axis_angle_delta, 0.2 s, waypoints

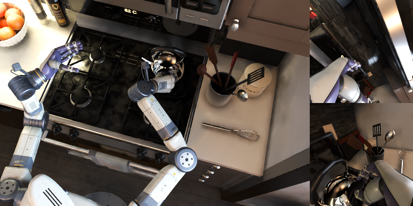R 737 -206 200, 70 15 -69, 22 -98 0, 21, tips 15 28 124, 24 63 125, 6 64 125, -10 43 56, -22 42 51. L 580 98 459, 32 -94 8, -95 -31 9, 96, tips 15 12 123, 21 -106 124, 4 -106 125, -13 -107 122, -28 -104 102. Base. Camera 107 -323 1414, 37 10 -93, 27 -96 1

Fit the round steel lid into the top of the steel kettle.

right position: 1.5 0.3 -0.3; rotation: 0.32 -0.81 0.49 0.2; gripper: 0.5; thumb: 0.1 1.4 -0.4; index: -0.1 -0.8 -0.2; middle: 0.0 -0.8 -0.3; ring: 0.0 0.0 0.0; little: 0.1 -0.1 0.1
left position: 0.0 -0.1 0.0
base: 0.0 0.0 0.0
